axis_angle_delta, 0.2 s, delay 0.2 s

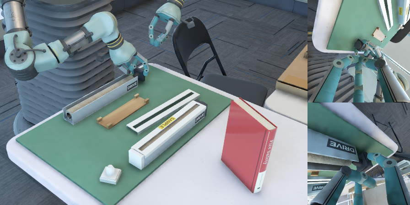R 470 -78 45, 27 40 -88, -1 91 41, 47, tips 0 28 102, 30 15 149, -29 15 149. L 480 33 134, -7 -68 -73, 83 -45 34, 0, tips 0 7 146, 7 -4 147, -6 -4 147. Camera 1152 -1029 727, -44 69 -57, 83 55 2

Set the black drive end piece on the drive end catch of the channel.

right position: -0.2 -1.7 -0.4; rotation: -0.77 0.61 -0.20 2.2; gripper: 3.2; thumb: 0.0 0.0 0.0; index: -0.8 -0.1 -0.2; middle: 0.8 -0.1 -0.1
left position: 0.0 0.0 0.0; gripper: 0.1; thumb: 0.0 -0.3 -0.1; index: -0.4 0.2 -0.3; middle: 0.5 0.3 -0.2
